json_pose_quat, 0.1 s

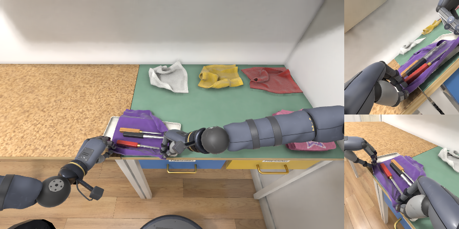R 378 57 846, -27 38 -88, 82 57 0, 0, tips 14 40 125, 21 50 125, 4 48 126, -13 47 122, -28 49 109. L 384 259 830, 48 -10 -87, -85 19 -49, 5, tips 15 -37 125, 21 -57 126, 4 -56 126, -12 -58 122, -27 -59 109. Base. Head 5 52. Camera 125 7 1401, 61 5 -79, 9 -100 0
{"right": {"position": [0.378, 0.057, 0.846], "rotation": [0.214, -0.450, -0.860, -0.109], "gripper": 0.000, "thumb": [0.014, 0.040, 0.125], "index": [0.021, 0.050, 0.125], "middle": [0.004, 0.048, 0.126], "ring": [-0.013, 0.047, 0.122], "little": [-0.028, 0.049, 0.109]}, "left": {"position": [0.384, 0.259, 0.830], "rotation": [0.158, -0.606, 0.754, -0.196], "gripper": 0.005, "thumb": [0.015, -0.037, 0.125], "index": [0.021, -0.057, 0.126], "middle": [0.004, -0.056, 0.126], "ring": [-0.012, -0.058, 0.122], "little": [-0.027, -0.059, 0.109]}, "base": [0.000, 0.000, 0.000], "head": [0.086, 0.906]}

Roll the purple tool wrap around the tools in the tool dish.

{"right": {"thumb": [0.017, 0.063, 0.116], "index": [0.019, 0.038, 0.121], "middle": [0.005, 0.041, 0.122], "ring": [-0.013, 0.048, 0.122]}, "left": {"position": [0.382, 0.259, 0.831], "rotation": [0.150, -0.608, 0.757, -0.186], "gripper": 0.000, "thumb": [0.015, -0.042, 0.125], "index": [0.021, -0.051, 0.126], "middle": [0.004, -0.050, 0.126], "ring": [-0.012, -0.053, 0.122], "little": [-0.027, -0.054, 0.109]}}
